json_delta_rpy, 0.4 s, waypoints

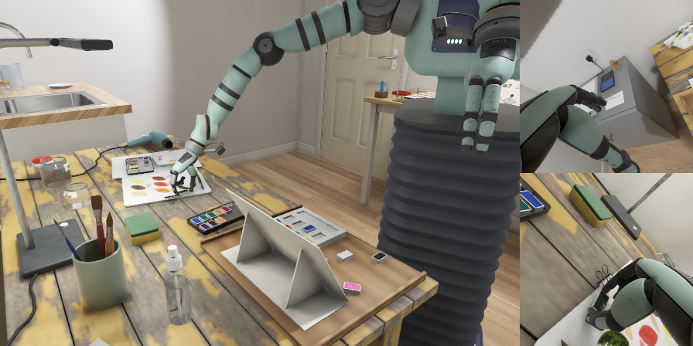R 338 -690 770, 0 0 -100, 91 -41 0, 20, tips 13 17 104, 12 62 105, 5 37 63. L 566 -3 1089, 0 0 -100, -100 0 0, 81, tips 13 10 103, 18 -89 104, 3 -89 105. Base. Camera 1067 -34 1209, -81 -44 -37, -48 88 -1

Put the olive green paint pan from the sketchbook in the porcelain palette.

{"right": {"position": {"x": -0.4, "y": -0.7, "z": 0.7}, "rotation": {"roll": -0.1, "pitch": 0.0, "yaw": 0.0}, "grip": 0.16, "thumb": {"thumb_x": 0.0, "thumb_y": 5.0, "thumb_z": 0.0}, "index": {"index_x": 0.0, "index_y": -4.0, "index_z": 0.0}, "middle": {"middle_x": 0.0, "middle_y": 0.1, "middle_z": 0.3}}, "left": {"position": {"x": -0.2, "y": 0.0, "z": 0.1}}, "base": {"forward": 0.1, "left": 0.0, "turn_left": 0.0}}
